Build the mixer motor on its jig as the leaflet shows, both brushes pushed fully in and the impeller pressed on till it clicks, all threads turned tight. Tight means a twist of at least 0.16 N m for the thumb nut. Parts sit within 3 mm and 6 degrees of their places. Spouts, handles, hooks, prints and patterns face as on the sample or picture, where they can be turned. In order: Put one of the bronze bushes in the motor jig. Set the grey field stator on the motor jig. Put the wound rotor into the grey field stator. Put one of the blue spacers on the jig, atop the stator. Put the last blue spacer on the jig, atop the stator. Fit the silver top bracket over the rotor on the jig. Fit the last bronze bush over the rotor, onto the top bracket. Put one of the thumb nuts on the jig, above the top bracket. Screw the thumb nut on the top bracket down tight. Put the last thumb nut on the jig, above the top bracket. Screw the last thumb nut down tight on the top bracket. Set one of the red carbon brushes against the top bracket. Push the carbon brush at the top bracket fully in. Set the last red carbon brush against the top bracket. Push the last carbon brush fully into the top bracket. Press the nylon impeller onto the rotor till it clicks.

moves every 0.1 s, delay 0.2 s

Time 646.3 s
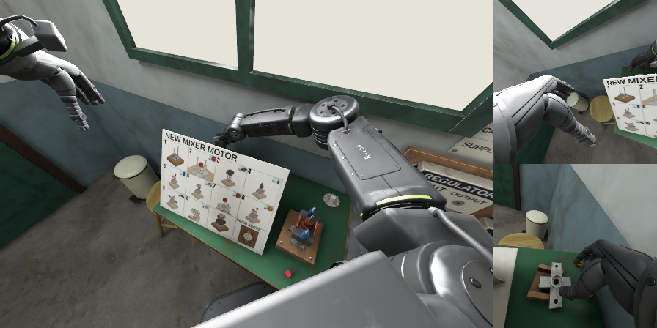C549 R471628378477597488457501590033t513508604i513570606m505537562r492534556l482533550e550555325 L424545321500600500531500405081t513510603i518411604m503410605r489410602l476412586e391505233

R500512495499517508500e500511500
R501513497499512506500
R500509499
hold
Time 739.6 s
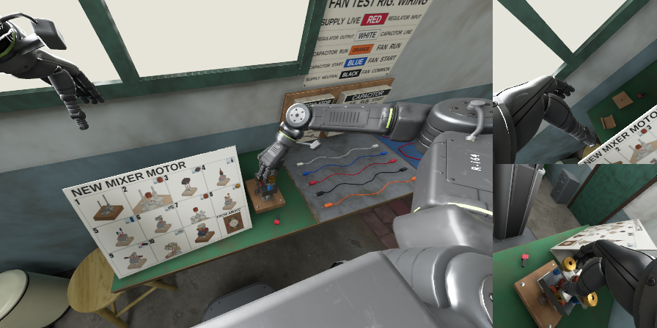C549 R518611331500600499420500440034t512516604i520563605m505561605r491533556l482532550e595548309 L423545321500600500531500405081t513510603i518411604m503410605r489410602l476412586e391505233

R507498474i500501500
R518499483t501501500
R524499492t505505500
R523499505t506507500
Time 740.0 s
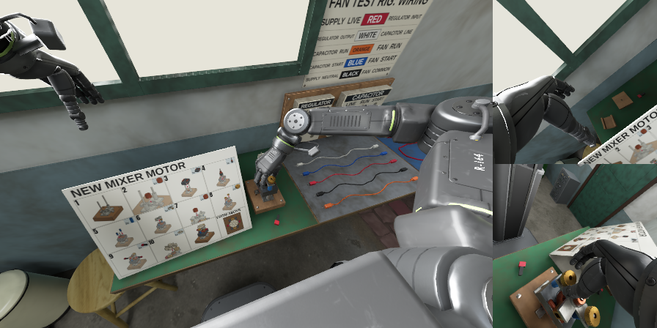C549 R519610324500600500420500440039t509511604i520563605m505563605r491533556l482532550e599547306 L424545321500600500531500405081t513510603i518411604m503410605r489410602l476412586e391505233

R517499516t502502500
R504500523t500501500
R492500523t499499500e484496514
R482501517m499492499e478494518
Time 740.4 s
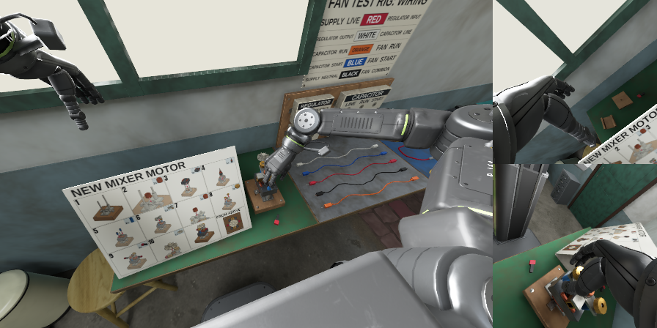C549 R525610327500600500420500440037t514517604i520563605m506570606r491533556l482532550e601549305 L423545321500600500531500405081t513510603i518411604m503410605r489410602l476412586e391506234

R477501508i499496500m500490499
R478500495i498492499
R484499483m500499500
R495498475i500499500m500501500
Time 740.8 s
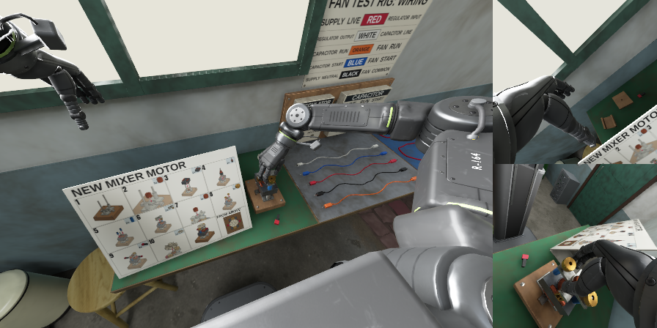C549 R518611331500600499420500440034t513516604i520563605m505561605r491533556l482532550e595547309 L423545321500600500531500405081t513510603i518411604m503410605r489410602l476412586e391505233

R507498474m500502500
R518499482
R524500491t504505500i500501500
R523500505t504507500
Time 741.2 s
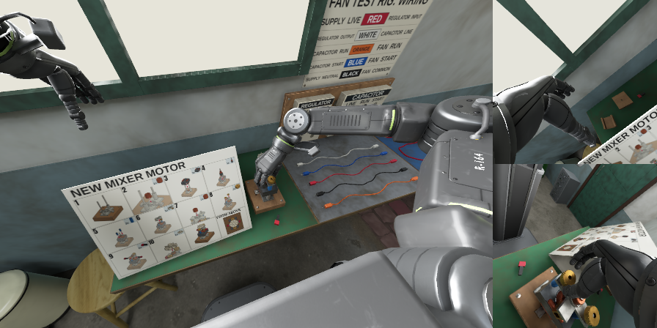C549 R519610324500600500420500440039t509511604i520562605m505562605r491533556l482532550e599547306 L424545321500600500531500405081t513510603i518411604m503410605r489410602l476412586e391505233

R517500516t501502500
R504500523
R492500523e484495514
R482500517m499493499
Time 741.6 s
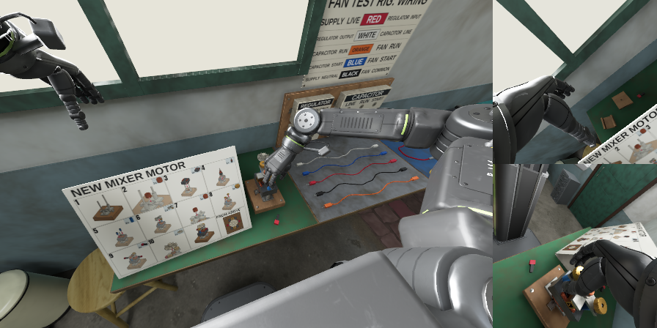C549 R525610327500600499420500440037t513517604i520563605m507569606r491533556l482532550e601549305 L423545321500600500531500405081t513510603i518411604m503410605r489410602l476412586e391505234

R477500509i499496500m498490499
R479500495i499492499m499494499
R484499482m500499500
R495499474i500499500
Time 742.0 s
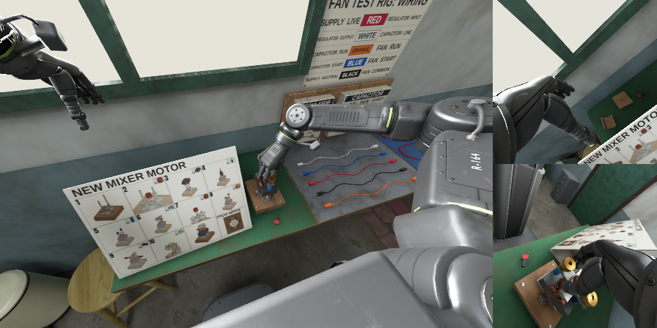C549 R518611331500600499420500440033t513516604i520563605m505561605r491533556l482532550e595547309 L423545321500600500531500405081t513510603i518411604m503410605r489410602l476412586e391505233

R507499474m500502500
R518499482i500501500m500501500
R524499492t505505500
R522499505t505507500
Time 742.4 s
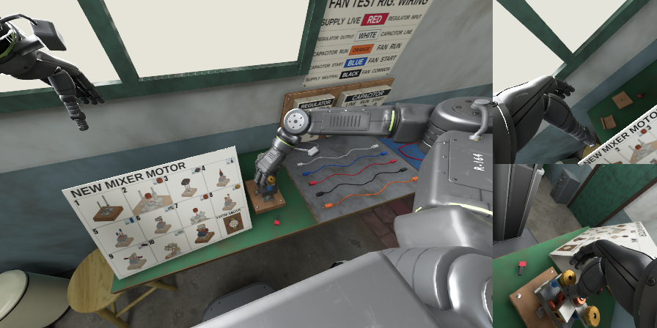C549 R519611324500600500420500440039t509511605i520562605m505562605r491533556l482532550e599548306 L424545321500600500531500405081t513510603i518411604m503410605r489410602l476412586e391505233

R517499516t502502500e502499498
R505500523t500501500
R493500523t499499500
R482501517m499493499
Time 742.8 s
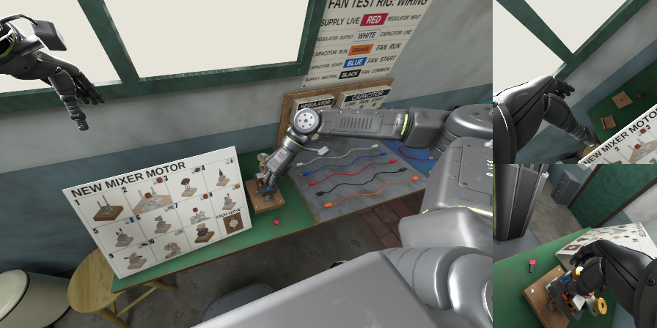C549 R525610327500600499420499440036t513517605i520562605m506569606r491533556l482532550e601548305 L423545321500600500531500405081t513510603i518411604m503410605r489410602l476412586e391506234

R477501509i499497500m499490499
R478500495i498493500m500494499
R484500483i498494500m500499500
R495499474i499499500m500501500
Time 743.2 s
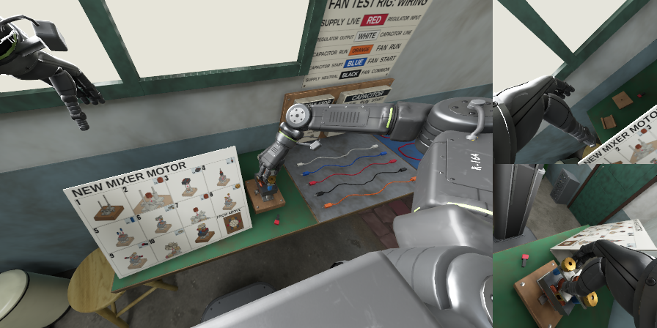C549 R518611331500600499420500440034t512516605i520563605m505561605r491533556l482532550e595548309 L423545321500600500531500405081t513510603i518411604m503410605r489410602l476412586e391505233

R507498474e512499490
R518499482i501501500e516498486
R524499492t505505500e517501485
R522499505t505506500
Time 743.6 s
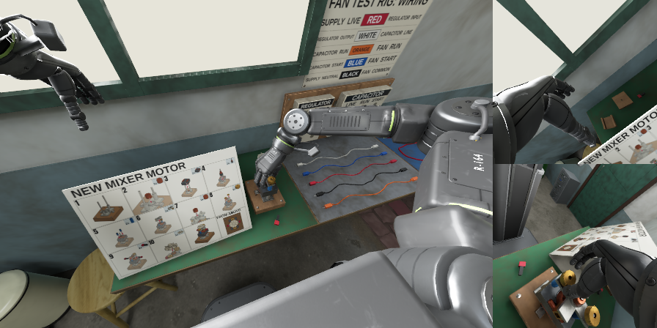C549 R519611324500600500420500440038t509511605i519562605m505562605r491533556l482532550e599547306 L424545321500600500531500405081t513510603i518411604m503410605r489410602l476412586e391505233

R516499516t502502500
R505500523
R493500523t499500500
R483500517m499493499
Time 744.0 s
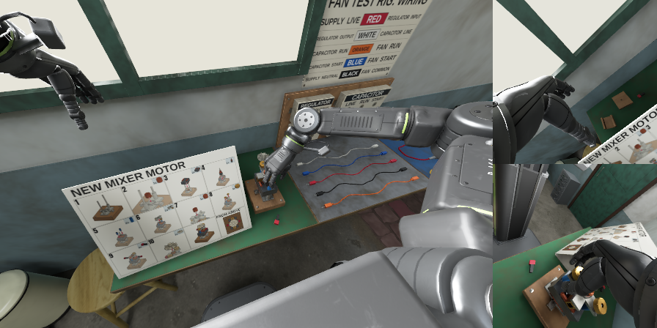C549 R524610327500600499420499440037t513516605i520562605m506569606r491533556l482532550e601548305 L423545321500600500531500405081t513510603i518411604m503410605r489410602l476412586e391505234

R477501508m499490499
R478501495i497493500m499493499
R483500483i498494499m500499500e493496505
R495498475i499499500m500501500e503497497
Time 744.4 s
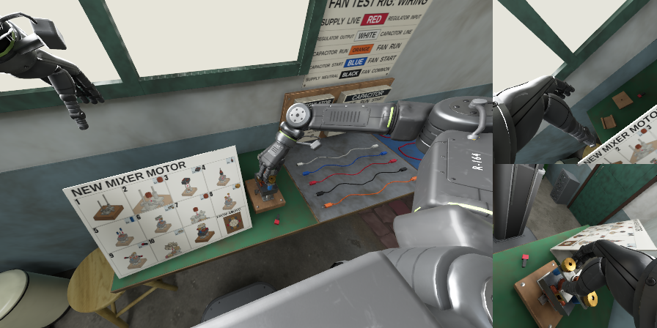C549 R518610331500600499420500440033t512516605i520563606m505561605r491533556l482532550e595547309 L423545321500600500531500405081t513510603i518411604m503410605r489410602l476412586e391505233

R507498474e512498490
R518499482t501500500
R524500491t505504500i501501500m500501500
R523499504t506506500
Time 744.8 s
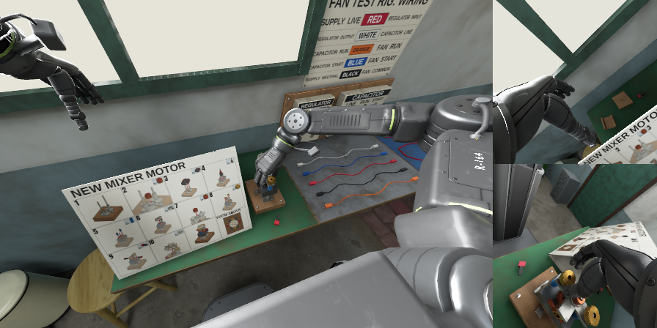C549 R519611324500600500420500440038t508511605i519562605m505562605r491533556l482532550e598547306 L424545321500600500531500405081t513510603i518411604m503410605r489410602l476412586e391505233

R517499516t502503500
R505500523t500501500
R492500524t499500500
R482500517m499493499
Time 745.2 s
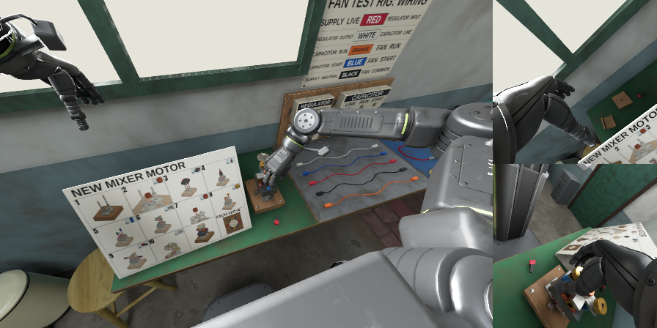C549 R525610327500600499420499440037t513517605i520563605m506569606r491533556l482532550e601548305 L423545321500600500531500405081t513510603i518411604m503410605r489410602l476412586e391506234

R477500510t500499500m499489499e478495517
R482500504i497492499m500494499
Ri498494499m500499500
R496499497i499499500m500502500
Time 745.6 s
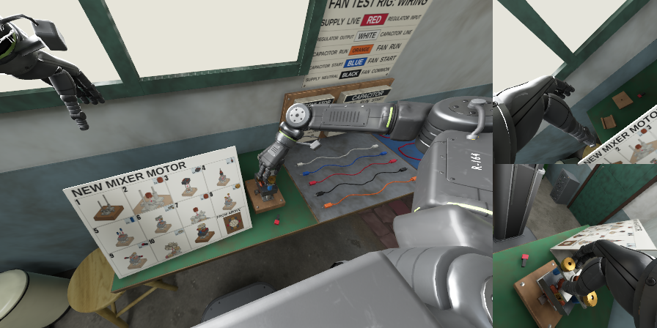C549 R519610331500600499420500440033t513516605i520563605m505561605r491533556l482532550e595547309 L423545321500600500531500405081t513510603i518411604m503410605r489410602l476412586e391505233

Ri500501500
hold
hold
R496500491
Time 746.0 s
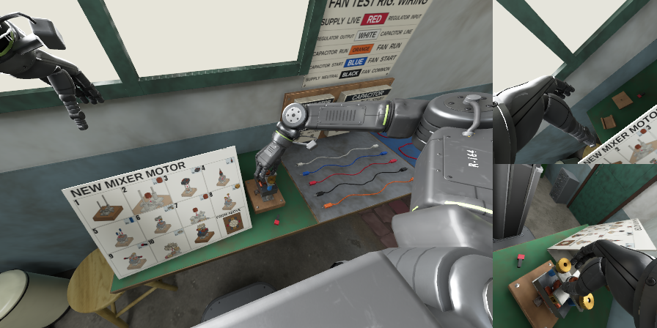C549 R518610331500600500420500440034t513516605i519562605m505563605r491533556l482532550e594546310 L424545321500600500531500405081t513510603i518411604m503410605r489410602l476412586e391505233

R494500482
R499499475
R508499475500499500500
R518499482
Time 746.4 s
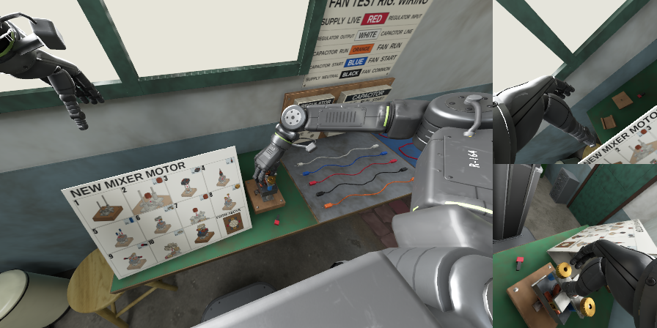C549 R517610327500600500420500440035t512515605i519562605m505563605r491533556l482532550e595546309 L424545321500600500531500405081t513510603i518411604m503410605r489410602l476412586e391505233

R524499491t505505500
R523499504t505507500
R517499517t501503500
R505500523t500501500e492497507
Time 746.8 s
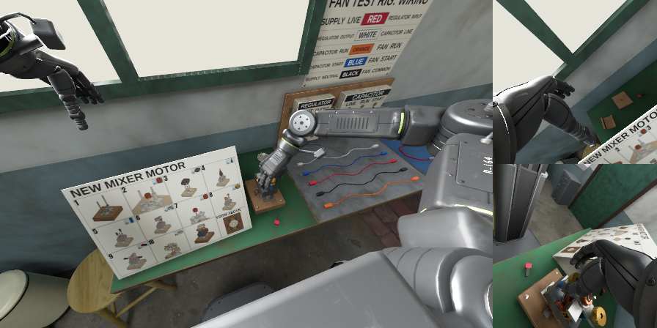C549 R523610324500600500420500440034t513516605i519562605m505563605r491533556l482532550e601548304 L424545321500600500531500405081t513510603i518411604m503410605r489410602l476412586e391505233

R493500524t500499500
R483500517m499493499
R477500509m499490499
R478500495i499492500
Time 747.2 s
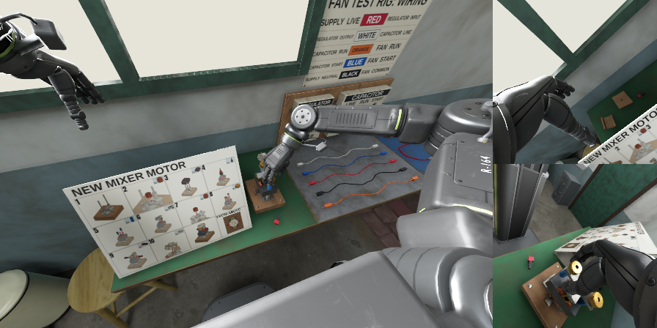C548 R522610331500600499421500439039t513516605i521569605m506566606r491533556l482532550e598547308 L423545321500600500531500405081t513510603i518411604m503410605r489410602l476412586e391505234

R483500482i499494500m500499500
R495499474i500499500m500501500
R507498474
R518499482t500501500m500501500e517501486
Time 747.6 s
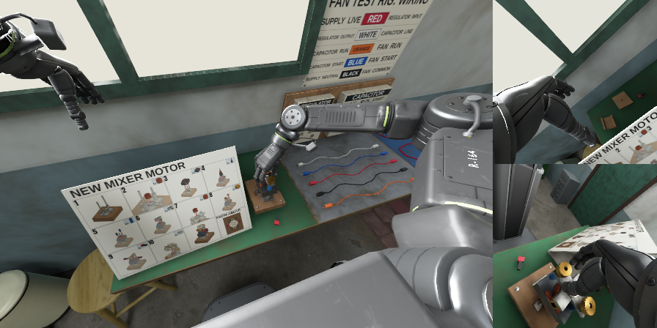C549 R517610327500600500420500440034t512515605i520561605m505561605r491533556l482532550e595546309 L424545321500600500531500405081t513510603i518411604m503410605r489410602l476412586e391505233

R524500492t504505500e516501486
R523499505t505507500
R517499516t502503500
R505500522t500501500
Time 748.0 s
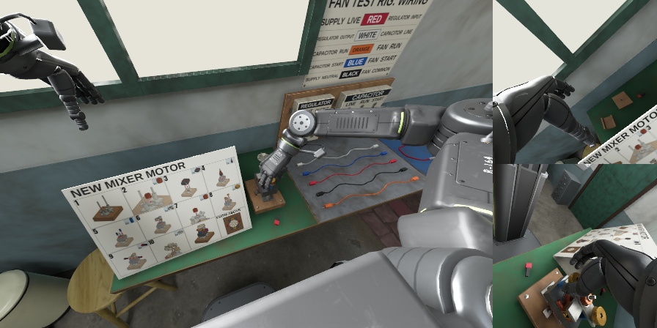C549 R523610324500600500420500440034t513516605i520562605m505562605r491533556l482532550e601547304 L424545321500600500531500405081t513510603i518411604m503410605r489410602l476412586e391505233

R493500523t499499500
R482500517m499493499
R477500509m499490499
R478501496i498493500
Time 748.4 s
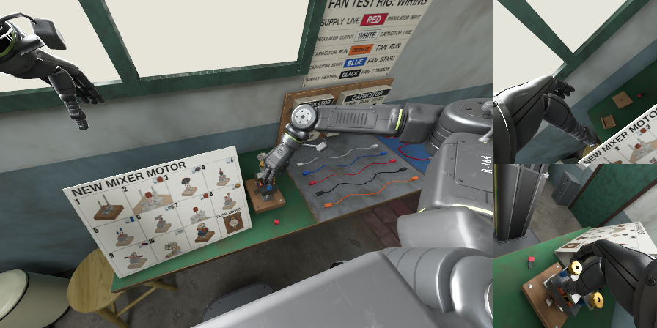C548 R522610331500600499421500439039t513516605i521569606m506566606r491533556l482532550e598547308 L423545321500600500531500405081t513510603i518411604m503410605r489410602l476412586e391505234

R483500483i499494500m500499500e494495504
R495499475i500499500m500501500
R507498474
R518499482m500501500
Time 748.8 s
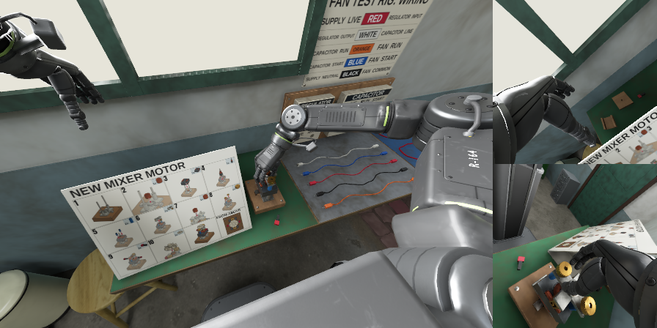C549 R517610327500600500420500440033t512516605i520561605m505562605r491533556l482532550e595546309 L424545321500600500531500405081t513510603i518411604m503410605r489410602l476412586e391505233

R524499491t505504500i500501500
R523499504t506506500
R517499516t502503500
R505500523t500501500
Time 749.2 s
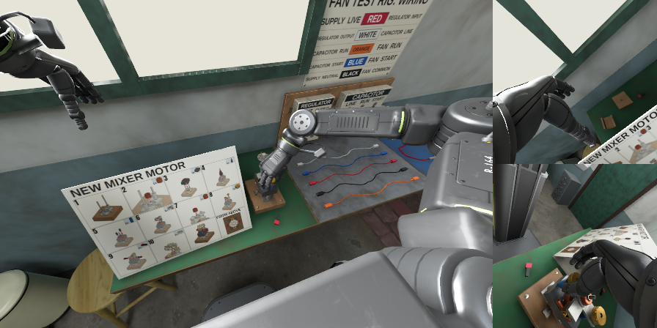C549 R523610324500600500420500440034t513515605i520562605m505562605r491533556l482532550e601547304 L424545321500600500531500405081t513510603i518411604m503410605r489410602l476412586e391505233

R493500524
R482500518m499493499e478495518
R477501509m499490499
R478501495i498492500m499494499
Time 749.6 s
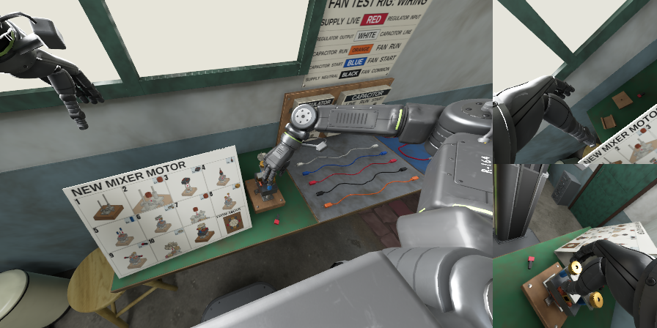C548 R522610331500600499421500439039t513517605i521569606m506566606r491533556l482532550e598547308 L423545321500600500531500405081t513510603i518411604m503410605r489410602l476412586e391505234

R483500482i499494500m500499500
R495499474i500499500m500501500
R507498474
R518499482
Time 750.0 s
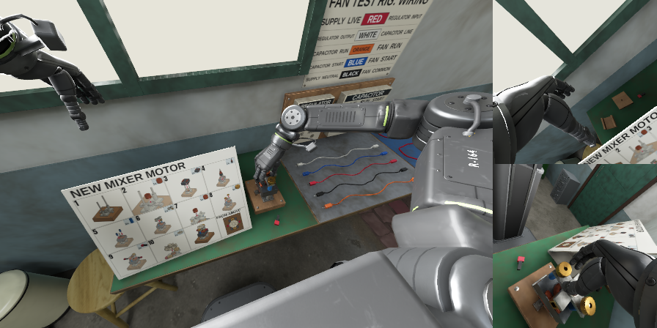C549 R517611327500600500420500440033t512516605i520561606m505562605r491533556l482532550e595546309 L424545321500600500531500405081t513510603i518411604m503410605r489410602l476412586e391505233

R524499492
R523499505t505506500
R517499516e502499498
R505500523t500501500
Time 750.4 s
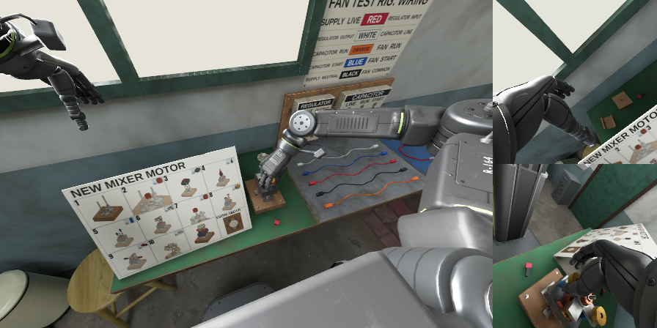C549 R523610324500600500420500440034t512516605i520562606m505562605r491533556l482532550e601548304 L424545321500600500531500405081t513510603i518411604m503410605r489410602l476412586e391505233

R493500523t500499500
R482500517m499493499
R477500509m499490498
R478500495i498493499m500494499
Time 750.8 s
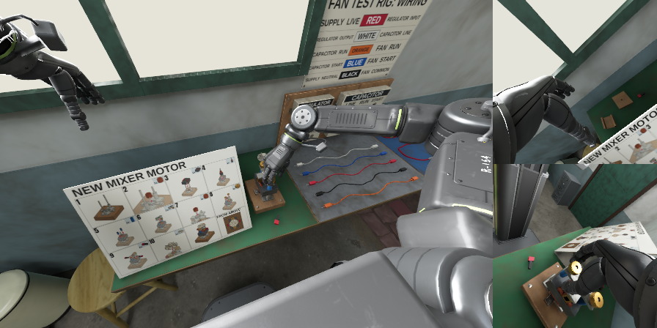C548 R522610331500600499421500439039t513516605i522569606m506567606r491533556l482532550e598547308 L423545321500600500531500405081t513510603i518411604m503410605r489410602l476412586e391506234

R483500482i499494499m500499500
R495499474i500499500
R507499474m500501500e512498490
R518499482t500501500m500501500
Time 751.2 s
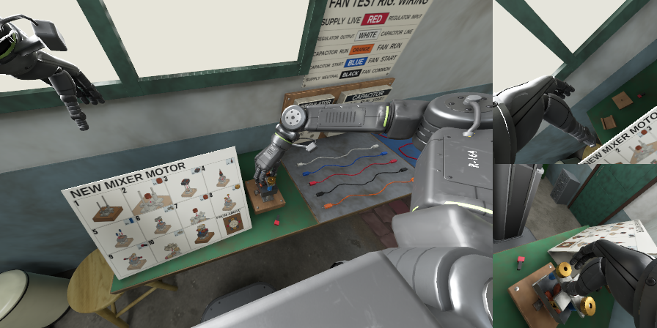C549 R517611327500600500420500440034t512515605i520561605m505562605r491533556l482532550e595546309 L424545321500600500531500405081t513510603i518411604m503410605r489410602l476412586e391505233

R524499492t504505500
R523499505t505507499
R517499517t502503500
R505500523t500501500
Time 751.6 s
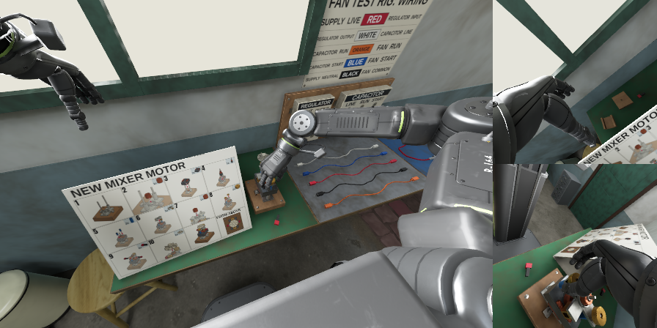C549 R523610324500600500420500440034t513516605i520562605m505562605r491533556l482532550e601547304 L424545321500600500531500405081t513510603i518411604m503410605r489410602l476412586e391505233

R493500523t499499500
R482501517m499492499
R476501509m498489499e481495515
R477500497i497494499m499491498e485495511
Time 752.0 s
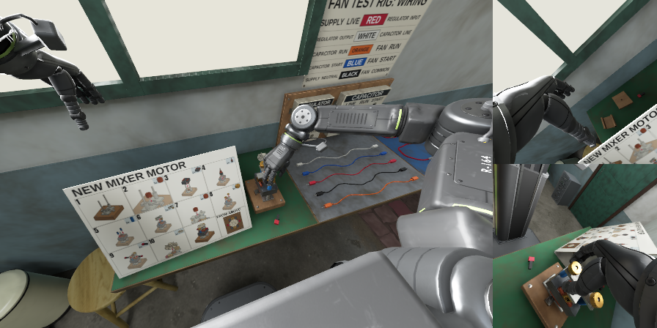C548 R523610331500600499421500439039t513516604i523568606m506568606r491533556l482532550e598547308 L423545322500600500531500405081t513510603i518411604m503410605r489410602l476412586e391506234

R483500483i498494499m500499499e494496504
R495498475i499499500m500502500e506497495
R507498473
R518499482i500501500
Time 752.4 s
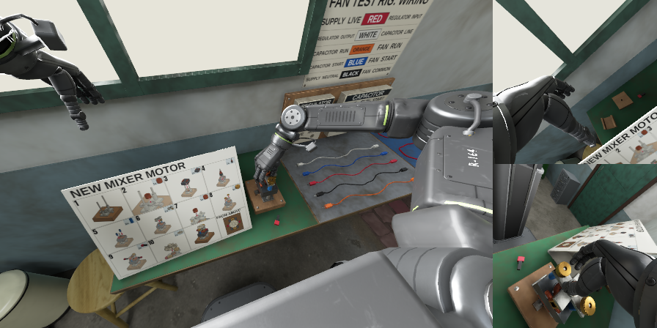C549 R517611327500600500420500440033t512516604i520561605m505561605r491533556l482532550e595545308 L424545321500600500531500405081t513510603i518411604m503410605r489410602l476412586e391505233

R524500491t505504500
R524499504t509506500
R517499516t504503500
R505500523t501500500
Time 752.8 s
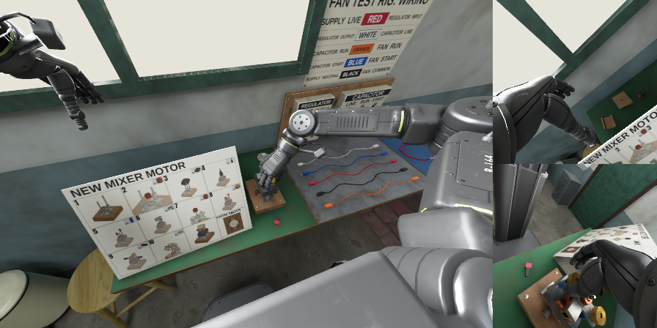C549 R523610324500600500420500440034t512516604i519562605m505562605r491533556l482532550e601546304 L424545321500600500531500405081t513510603i518411604m503410605r489410602l476412586e391505233

R493500524
R482500518t499499500m499493499e479495517
R476500510m498489498
R476500498i497495500m499490498
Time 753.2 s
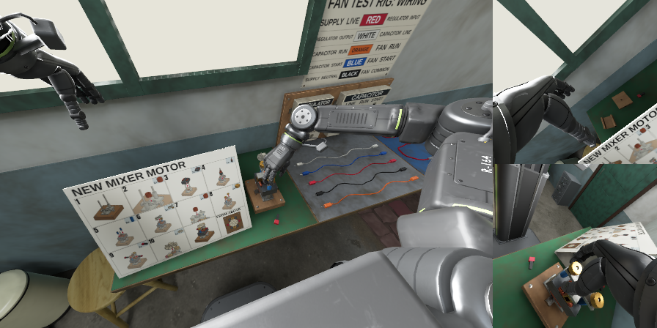C548 R523610330500600499421499439039t513516604i523567605m506569606r491533556l482532550e597547308 L423545322500600500531500405081t513510603i518411604m503410605r489410602l476412586e391506235

R482500484i498494500m500498500
R495499474i500499500m500501501
R507498473m500502501
R518499481
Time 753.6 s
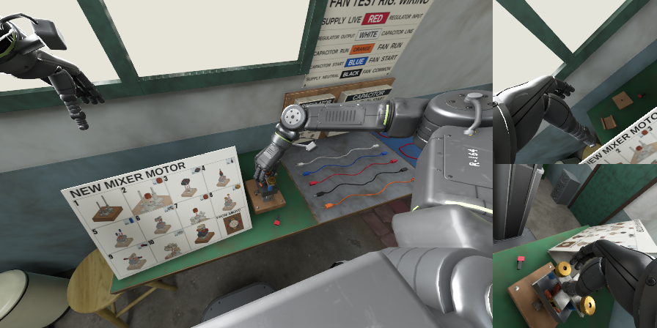C549 R517610327500600500420500440033t513516604i520562605m505561605r491533556l482532550e595545308 L424545321500600500531499405081t513510603i518411604m503410605r489410602l476412586e392505233

R524500491t505504500m500501500
R523500505t507507500e510501491
R518500515t502503500
R511499515t500501500
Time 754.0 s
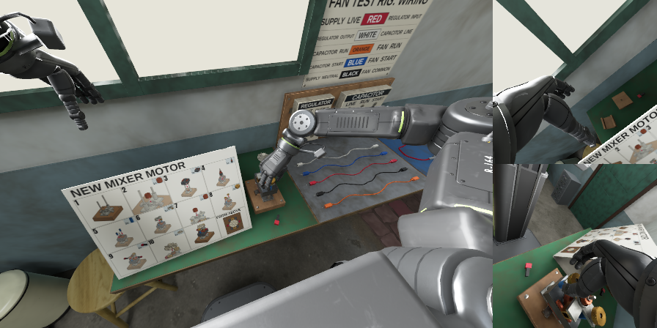C549 R523610324500600500420500440034t513516604i520562605m505562605r491533556l482532550e601547304 L424545321500600500531500405081t513510603i518411604m503410605r489410602l476412586e391505233

Rt499499500
R502500505m499493499
Rm499490498
Rm498488498
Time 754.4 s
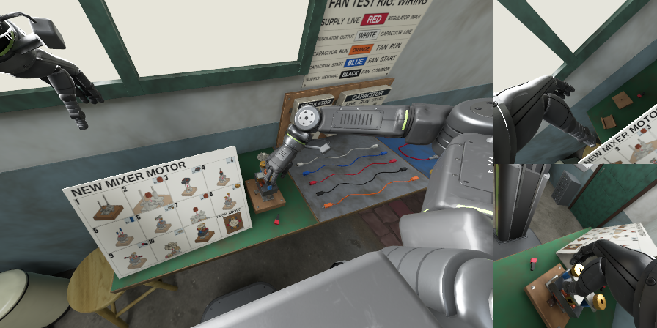C549 R526610328500600499421500439038t513516604i520562605m506571606r491533556l482532550e601546305 L423545321500600500531500405081t513510603i518411604m503410605r489410602l476412586e391505234

Rm498487497
R498500506m498485497
R492500513m498484496
R490500517m497482496
Rm497481495
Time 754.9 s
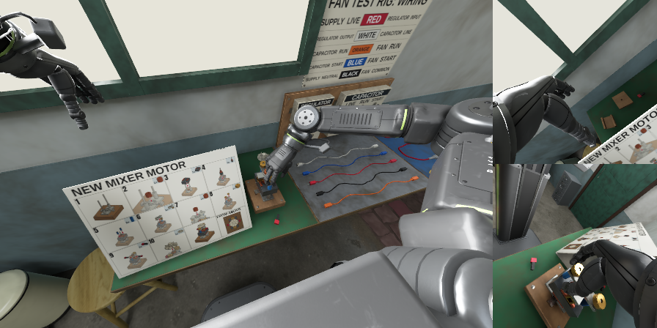C548 R525610328500600499421500439038t513516604i520562605m507571606r491533556l482532550e600546306 L423545322500600500531500405081t513510603i518411604m503410605r489410602l476412586e391505234

Rm496479495
R498501509i497494499m499480494
Ri496491499
Ri495488499m500490496
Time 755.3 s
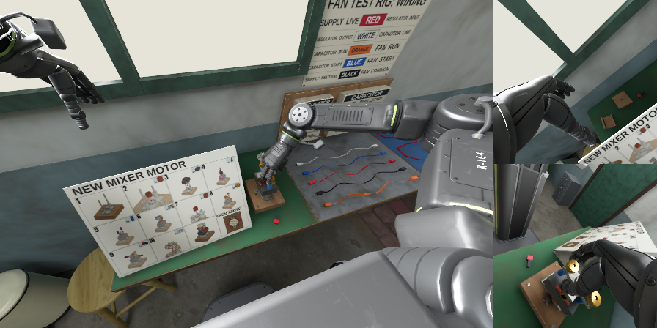C548 R523610331500600499421500439038t513516604i524570606m504563605r491533556l482532550e597546309 L423545322500600500531500405081t513510603i518411604m503410605r489410602l476412586e391506235

R501500501t500502500i495497500m500502501
R499500497501496500500t500503500i496497500m501504504r500500499
R496500493501490500500t501507499i497495500m501504503r500500498l501501498
R494500488500486500500t501510498i498492500m501501501r500500497l501500498
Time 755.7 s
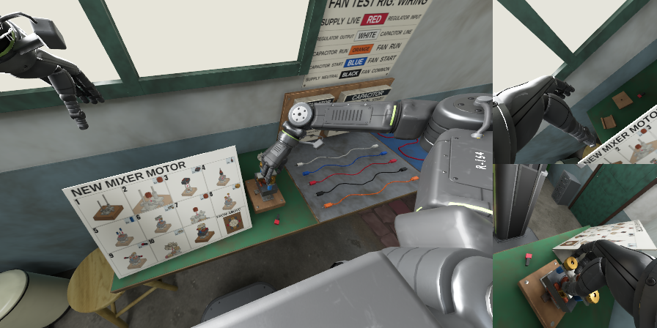C548 R523610332500600499421500439033t513517604i522573605m504551601r491533556l482532550e597546308 L423545321500600500531500405081t513510603i518411604m503410605r489410602l476412586e391505234

R494500485500485500500l501500498
R496499487500489500500t500508498i499493499m501500501r500500497l501500498
R498499489t499493502i500492500m501512504r500500502l500500501
Ri500495500m501517505r500500502
